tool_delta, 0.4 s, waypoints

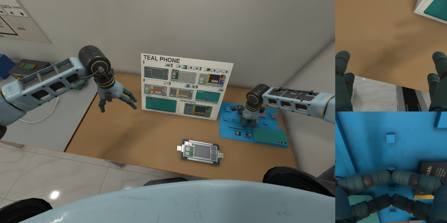R 421 653 335, 23 97 -4, 19 0 98, 0, tips 19 -8 109, 19 8 109, -19 7 108, -19 -7 108. L -206 477 319, 0 100 0, 99 0 11, 112, tips 19 66 131, 19 -66 131, -19 -66 131, -19 66 131. Base. Camera 665, 0 86 51, 100 0 0

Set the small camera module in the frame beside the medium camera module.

R497501486500500500499t500503499i500497498m500498500r500502500 L500500500 B500500500
